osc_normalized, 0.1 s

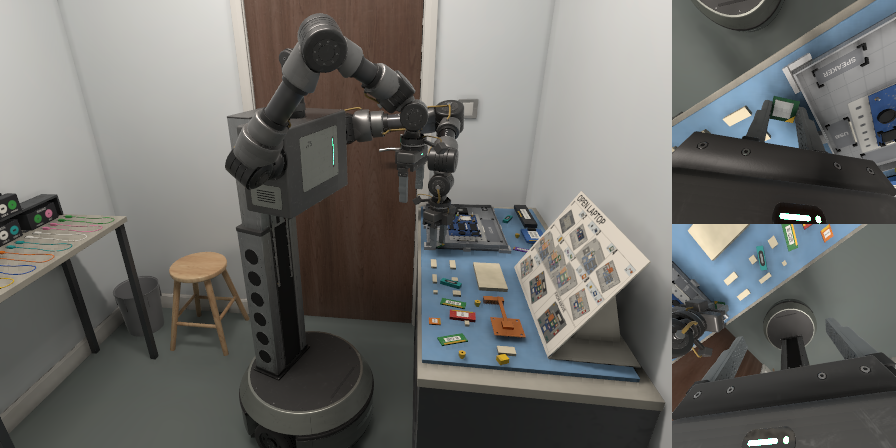R 455 -42 1108, 0 0 -100, 0 -100 0, 110. L 473 179 857, 0 0 -100, 38 92 0, 34. Base. Camera 849 -1110 1509, -47 78 -40, 86 50 -4

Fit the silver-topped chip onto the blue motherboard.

[0.000, 0.000, 0.000, 0.000, 0.000, 0.000, -1.00, 0.005, 0.081, 0.030, 0.001, -0.002, 0.168, 0.45, 0.000, 0.000, 0.000]
